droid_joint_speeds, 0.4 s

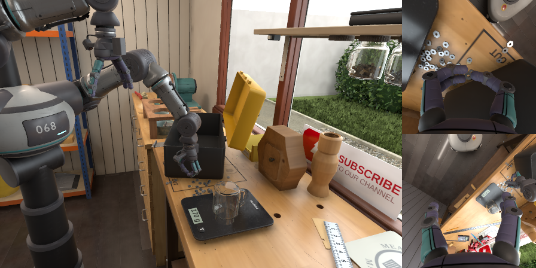R joints 143 -11 55 41 155 106 135, 325 23 357, 0 0 -100, 0 100 0, 83, tips 0 -50 96, 8 49 97, -8 49 97. L joints 123 6 -8 86 6 -37 -26, 382 250 49, 0 0 -100, -98 21 0, 4, tips 0 8 84, 8 -7 84, -8 -8 85. Torso joints 390. Camera 722 -346 462, -42 83 -37, 89 46 3

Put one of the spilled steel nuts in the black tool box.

[0.00, -0.01, 0.00, -0.01, 0.00, 0.01, 0.00, 0.00, 0.000, 0.000, 0.000, 0.000, 0.000, 0.000, 0.000, 0.000, 0.000, 0.55, 0.00, -0.20, 0.12, 0.01, -0.43, -0.15, 0.97, 0.000, -0.003, 0.001, 0.000, 0.000, 0.000, 0.000, 0.000, 0.000, -0.001]
